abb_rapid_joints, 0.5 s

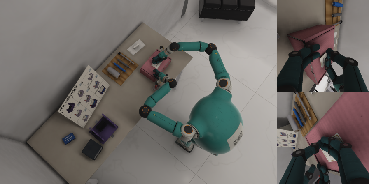R joints 99 65 -55 90 -85 57 -12, 660 -102 96, 37 57 -73, -39 -62 -68, 0, tips 0 -6 144, 12 3 144, -12 2 145. L joints 116 44 -75 116 -143 87 90, 588 -28 109, 80 -15 -58, 58 -10 81, 14, tips 0 17 146, 12 -15 146, -12 -15 146. Torso joints 341. Base. Camera 128 660 1981, 23 -24 -94, -76 -65 -2
T_ROB_R: MoveAbsJ [99.4,64.6,-54.9,89.7,-84.7,57.0,-12.5], vmax, fine, tool0;
T_ROB_R: g_MoveTo 0.0;
T_ROB_R: Set_thumb [0.0,-6.5,144.5];
T_ROB_R: Set_index [11.5,2.7,144.3];
T_ROB_R: Set_middle [-11.5,1.7,145.0];
T_ROB_L: MoveAbsJ [115.8,43.7,-74.8,115.8,-142.8,86.7,89.7], vmax, fine, tool0;
T_ROB_L: g_MoveTo 14.5;
T_ROB_L: Set_thumb [0.0,17.0,145.6];
T_ROB_L: Set_index [11.5,-14.6,146.2];
T_ROB_L: Set_middle [-11.5,-14.5,145.7];
Set_torso [341.3];
Set_base [0.0,0.0,0.0];

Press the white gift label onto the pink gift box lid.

T_ROB_R: MoveAbsJ [100.1,62.9,-56.2,93.3,-88.4,56.0,-6.3], vmax, fine, tool0;
T_ROB_R: Set_thumb [0.0,-5.2,143.9];
T_ROB_R: Set_index [11.5,5.7,145.4];
T_ROB_R: Set_middle [-11.5,2.4,145.9];
T_ROB_L: MoveAbsJ [115.1,43.6,-75.3,115.4,-143.1,86.4,89.5], vmax, fine, tool0;
T_ROB_L: g_MoveTo 16.9;
T_ROB_L: Set_thumb [0.0,16.8,145.7];
T_ROB_L: Set_index [11.5,-17.4,146.6];
T_ROB_L: Set_middle [-11.5,-17.6,147.6];
Set_base [0.0,0.1,0.0];
